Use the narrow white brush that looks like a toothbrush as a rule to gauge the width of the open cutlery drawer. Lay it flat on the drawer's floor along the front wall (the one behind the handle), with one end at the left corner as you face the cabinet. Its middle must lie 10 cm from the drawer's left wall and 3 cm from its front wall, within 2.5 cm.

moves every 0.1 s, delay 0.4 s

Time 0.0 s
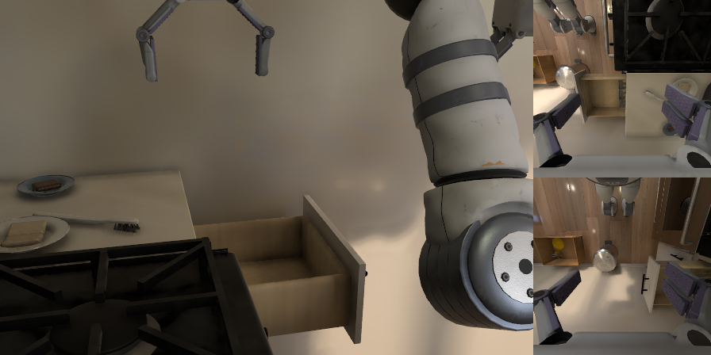C519 R583536429500600500403500478120e646502429 L483525418500600500403500478120e540497397

hold
L499501500500499500500
L494506502498496500500
L485514506496491500500e486504502
L474524510494485501500e477506501
L465531514494479503500e468509500
L460537518495475506500e464513501
L456541523498472508500e462516500
L454542526503470509500e460518499
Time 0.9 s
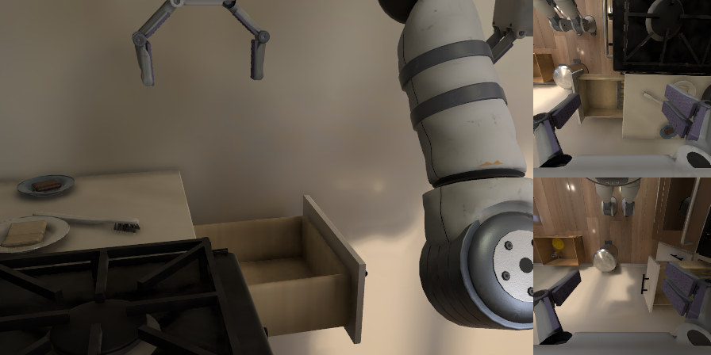C519 R583536429500600500403500478120e646502429 L480528419500600497404499472120e538498398

L454539527507468510500e461520496
L457534526511469509500e465520495
L462527524513470508500e470518493
L467519519513474507500e476515492
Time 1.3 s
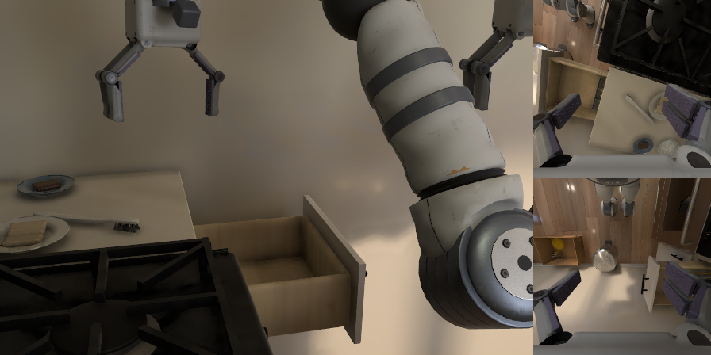C519 R583536429500600500403500478120e646503429 L466541425496599489418491444120e524503399

L474514515512479505500e482512493
L483508509508487504500e489506495
L491503505505493502500e496501497
L497499502502498501500e499500498
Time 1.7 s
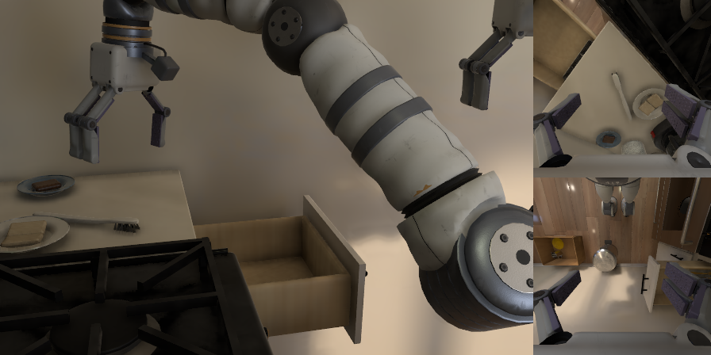C519 R583536429500600500403500478120e646502429 L449555435489599497449492414120e509512398

hold
hold
L500500500
L500502500500500500460
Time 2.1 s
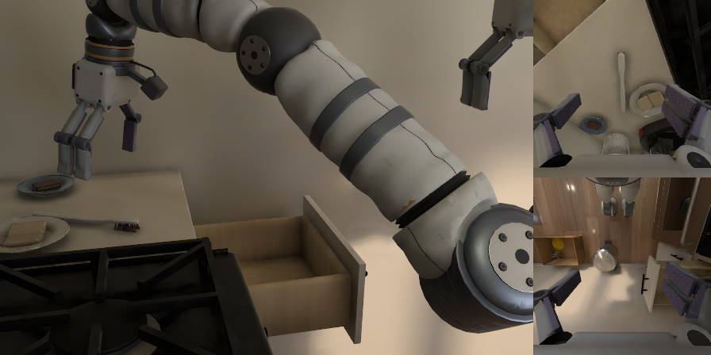C519 R583536429500600500403500478120e646502429 L442559439484599505469499405120e504515396

L499508500500500499460
L497514500500500499460
L496518500499499498460
L496519501499499498460
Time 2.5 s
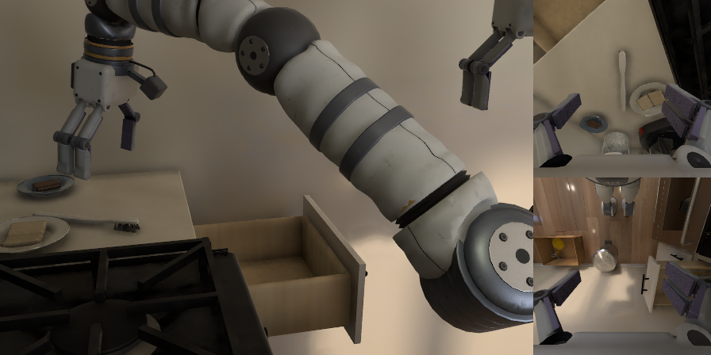C519 R583536429500600500403500478120e646502429 L442559439484599505469500405120e504515396

L496521501499499497460
L496522501500499498460
L496522501499499498463
L497519501
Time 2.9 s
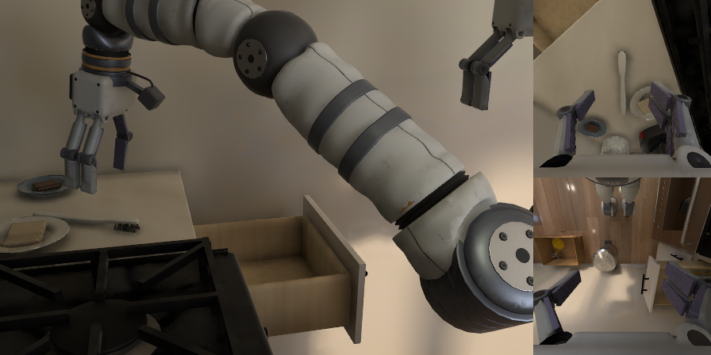C519 R583536429500600500403500478120e646502429 L441564439485599505469500405079e503517396

L498517501500500499500
L499515500500500499500
L499512500
L499510500
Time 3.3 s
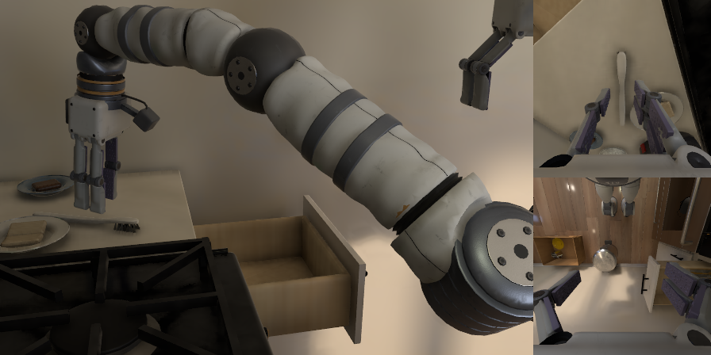C519 R583536429500600500403500478120e646502429 L439572439488599503470500404039e500521397

hold
hold
hold
L500500500500500500475
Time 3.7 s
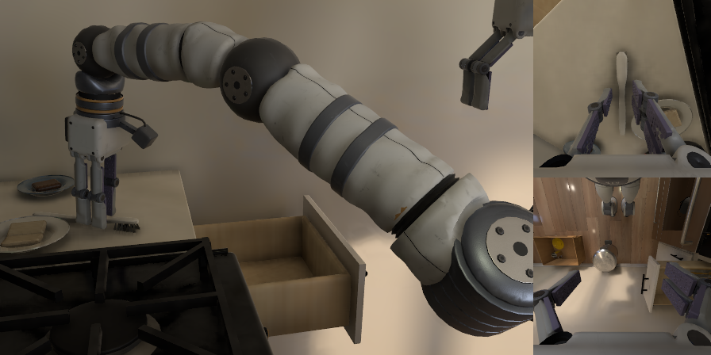C519 R583536429500600500403500478120e646502429 L439578440490599503471500404032e499523398

hold
hold
hold
hold
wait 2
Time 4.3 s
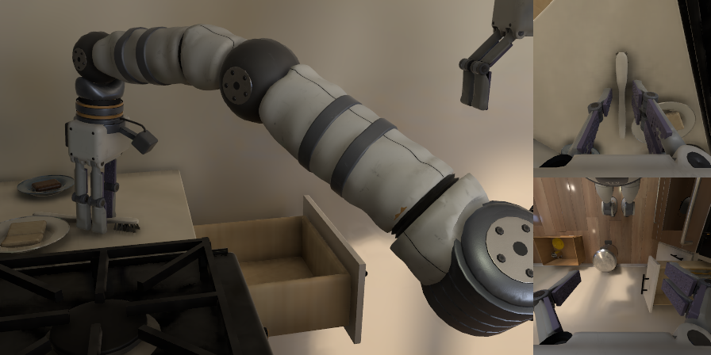C519 R583536429500600500403500478120e646502429 L439579440490599503471500404032e499523398

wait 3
L504486501
L511474503500502500500
L525470507500508500500
L538477512500514500500
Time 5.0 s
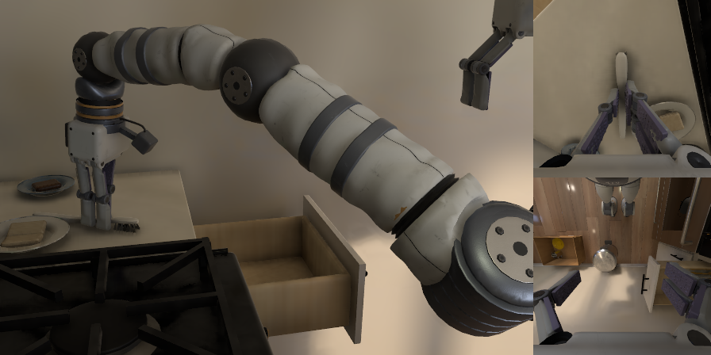C519 R583536429500600500403500478120e646502429 L439579440490599503471500404009e499523398

L545487515500517500500
L548496516500519499500
L549501516500520499500
L549503516500521499500
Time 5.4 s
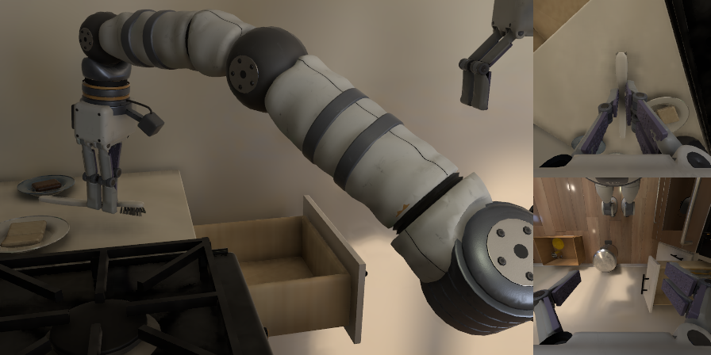C519 R583536429500600500403500478120e646502429 L443572441490599504467500406009e502519397

L548505516500520499500e529484502
L549509516500520499500e535487509
L548513516501520498500e537491512
L548518515501520498500e532494511
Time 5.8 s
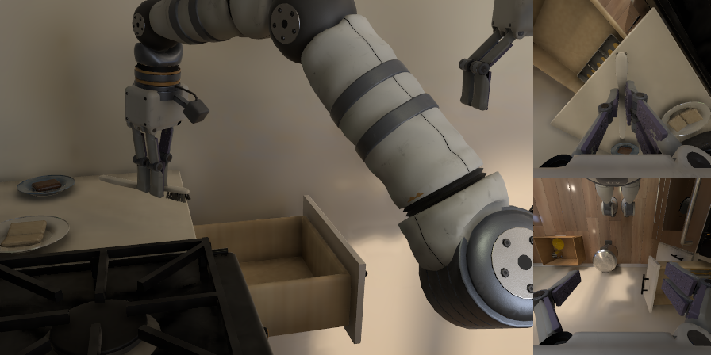C519 R583536429500600500403500478120e646503429 L461569447491599506444500417009e514507395

L547524516502520497500e524497508
L546529516502519496500
L544534515502518495500
L541537513502517495500
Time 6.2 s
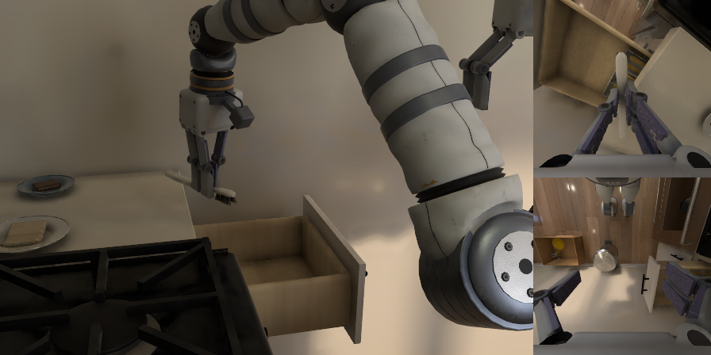C519 R583536429500600500403500478120e646502429 L480572453493599509424500435009e527501397

L536536511502515495500
L531533510502513496500
L524527508501510496500
L518521506501507497500
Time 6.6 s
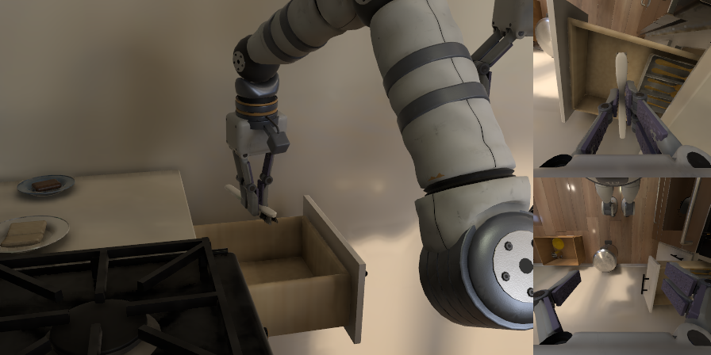C519 R583536429500600500403500478120e646502429 L498583459500599512410505457009e534501401

L510511503501504498500
L504504502
hold
hold
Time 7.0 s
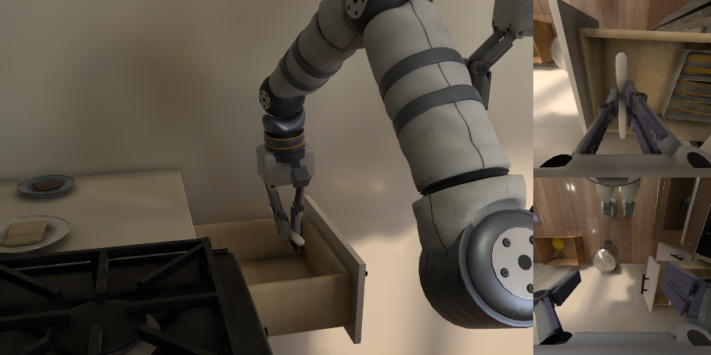C519 R583536429500600500403500478120e646502429 L511596463507599513404510474009e533504404

hold
L502512500
L504524500
L506535500
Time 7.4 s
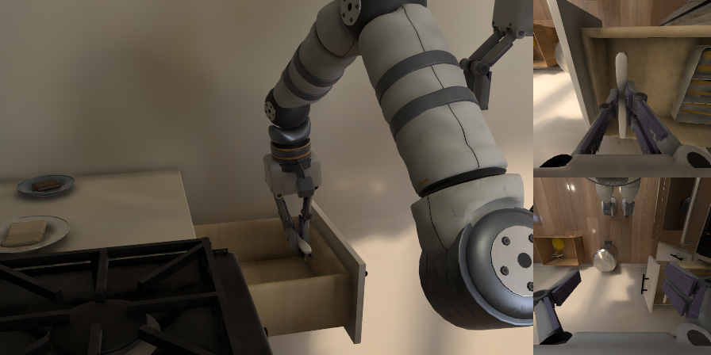C519 R583536429500600500403500478120e646502429 L514599464509599514403512478009e532505405

L507537500
L507535499
L506531499500500500500
L504526498
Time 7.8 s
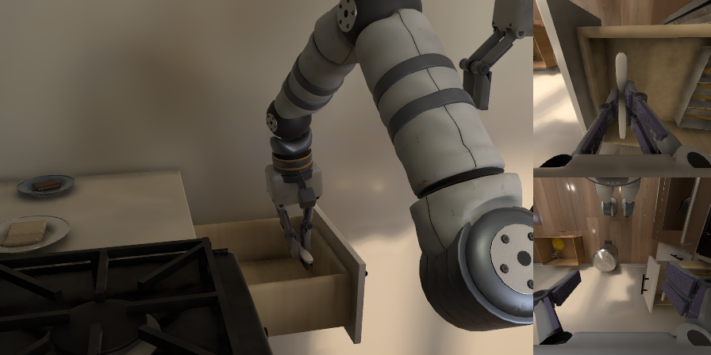C519 R583536429500600500403500478120e646502429 L514605464509599514403512478009e531507407

L504522499
L503516499
L502512499
L501506499
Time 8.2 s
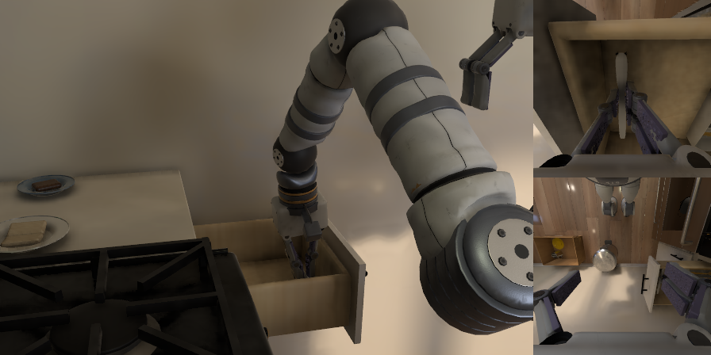C519 R583536429500600500403500478120e646502429 L517619464509599513403512478009e529513412

hold
hold
L500500500
hold
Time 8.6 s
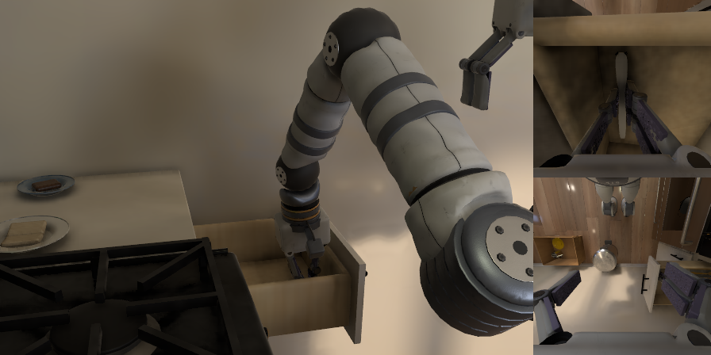C519 R583536429500600500403500478120e646502429 L518624464509599513403512478009e528516415

L500500500500500500513
hold
L500500500
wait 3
L499494501
L497482501
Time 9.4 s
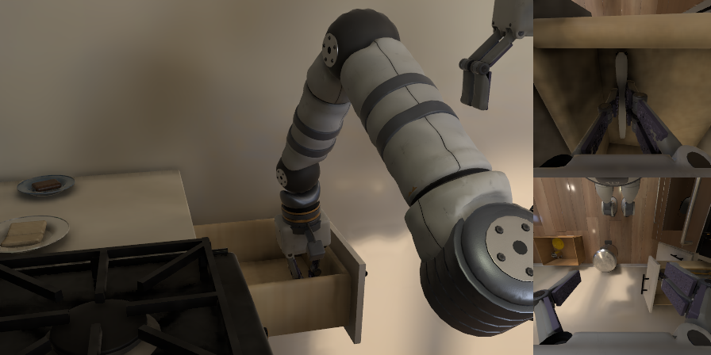C519 R583536429500600500403500478120e646502429 L518625464509599513403512478015e528517415

L493467502500500501500
L490454503499500502500
L488446503499500503537
L488443502499500503500
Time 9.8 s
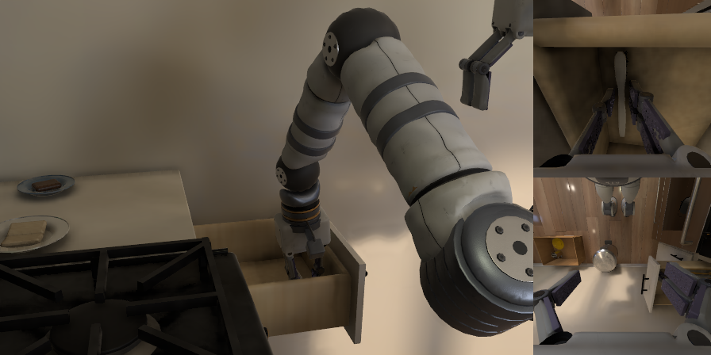C519 R583536429500600500403500478120e646502429 L518624464509599513403512478023e528516415

L488445502499500503500e513482485
L488450502499500503500e512486488
L490458502
L492467501499500502500
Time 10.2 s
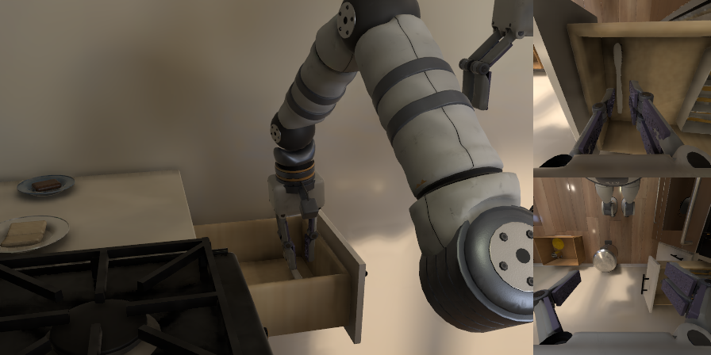C519 R583536429500600500403500478120e646502429 L515608465507599513403510478023e532508409

L494478500
L497489500
hold
hold
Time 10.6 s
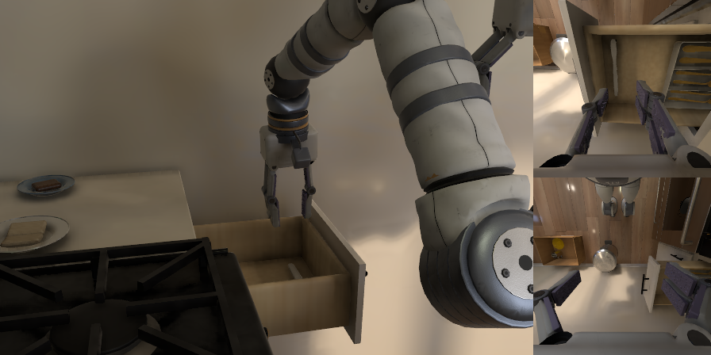C519 R583536429500600500403500478120e646502429 L510587465503599512403506477057e536502404

hold
hold
hold
hold
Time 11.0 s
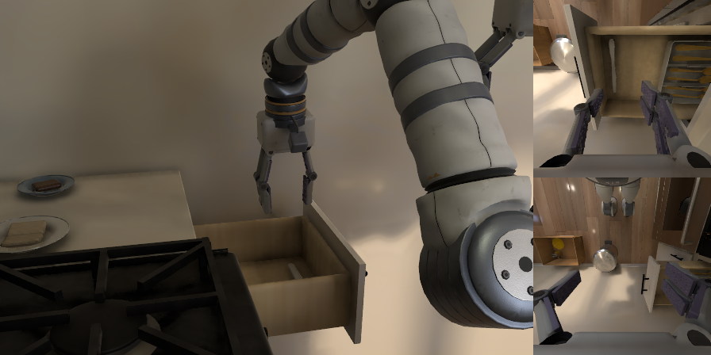C519 R583536429500600500403500478120e646502429 L509583465502599512403505478060e536501402

hold
hold
hold
hold
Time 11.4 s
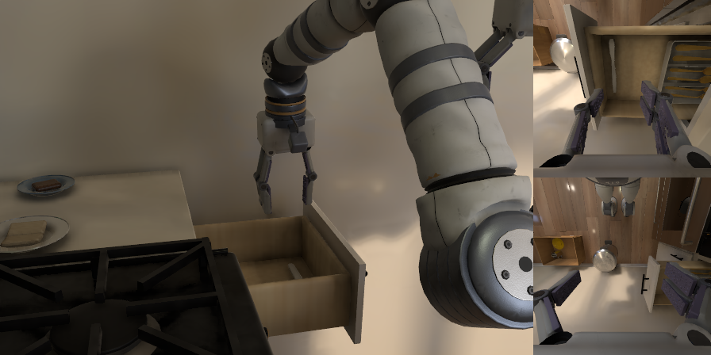C519 R583536429500600500403500478120e646502429 L509583465502599512403505478060e536501402

hold
hold
hold
hold
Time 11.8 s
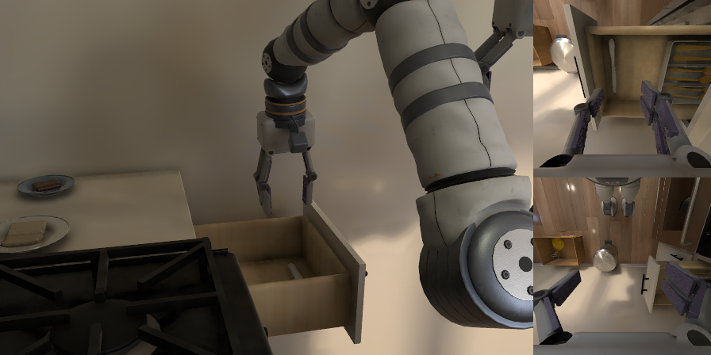C519 R583536429500600500403500478120e646502429 L509583465502599512403505478060e536501402

done
